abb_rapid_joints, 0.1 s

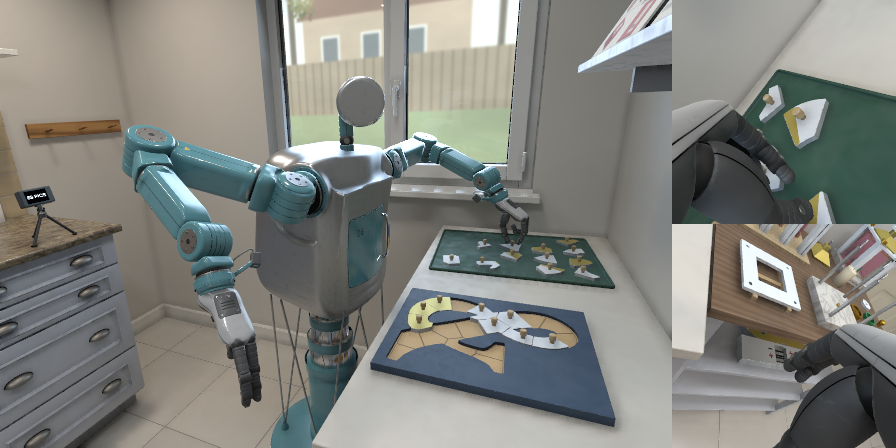R joints 70 147 -90 137 -106 30 -147, 198 -540 122, -5 0 -100, 88 -47 -5, 96, tips 15 -12 123, 21 106 124, 4 106 125. L joints 28 98 -36 115 74 -35 25, 449 445 80, 0 0 -100, -99 12 0, 9, tips 15 -30 124, 15 -64 125, 7 -44 74. Torso joints 260. Base. Camera 635 -908 527, -52 80 -28, 84 54 -4
T_ROB_R: MoveAbsJ [70.3,146.8,-89.9,137.2,-106.2,30.0,-147.4], vmax, fine, tool0;
T_ROB_R: g_MoveTo 96.0;
T_ROB_R: Set_thumb [15.0,-12.0,123.1];
T_ROB_R: Set_index [21.2,105.6,124.2];
T_ROB_R: Set_middle [4.0,106.3,125.3];
T_ROB_L: MoveAbsJ [27.7,98.1,-36.5,115.2,74.0,-35.4,24.5], vmax, fine, tool0;
T_ROB_L: g_MoveTo 8.6;
T_ROB_L: Set_thumb [15.3,-30.3,124.2];
T_ROB_L: Set_index [15.1,-64.1,125.2];
T_ROB_L: Set_middle [6.5,-43.6,74.1];
Set_torso [259.9];
Set_base [0.0,0.0,0.0];

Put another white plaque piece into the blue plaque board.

T_ROB_R: MoveAbsJ [70.3,146.7,-90.0,137.2,-106.3,30.0,-147.4], vmax, fine, tool0;
T_ROB_L: MoveAbsJ [30.1,102.5,-43.1,111.1,74.9,-30.9,29.2], vmax, fine, tool0;
T_ROB_L: g_MoveTo 8.4;
T_ROB_L: Set_thumb [15.0,-30.2,124.2];
T_ROB_L: Set_index [14.9,-64.0,125.2];
T_ROB_L: Set_middle [5.7,-43.4,73.8];
